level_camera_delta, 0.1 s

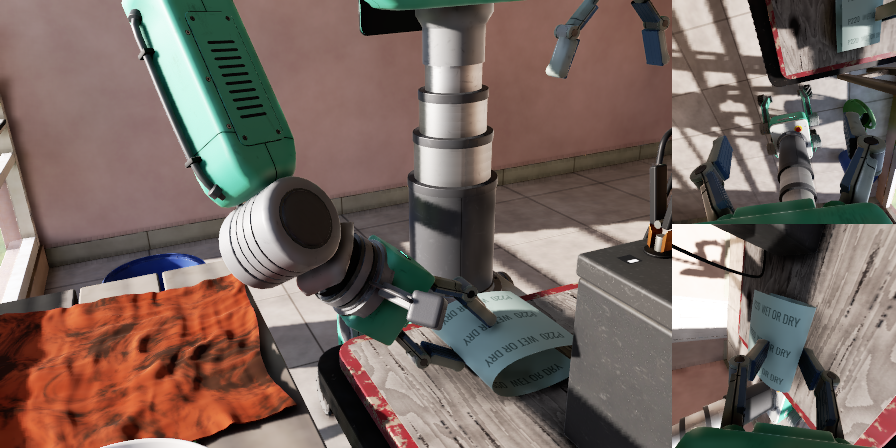R 104 318 495, 73 63 26, -59 78 -22, 39. L 297 110 693, 0 100 0, -94 0 -34, 116. Camera 975, -2 37 93, 100 6 0

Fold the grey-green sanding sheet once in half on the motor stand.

R481492494498497501503 L500500500500500500500
